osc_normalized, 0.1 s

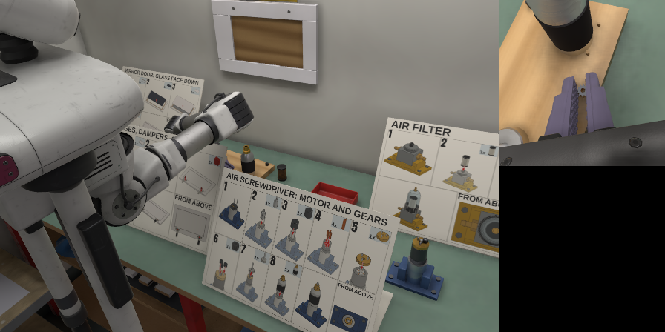R 749 195 857, 39 -57 -72, -83 -56 0, 9. Base. Camera -69 -676 1638, 61 58 -55, 65 -76 -9

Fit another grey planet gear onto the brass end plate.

[-0.001, -0.005, 0.034, 0.000, 0.000, -0.007, 0.99, 0.000, 0.000, 0.000]
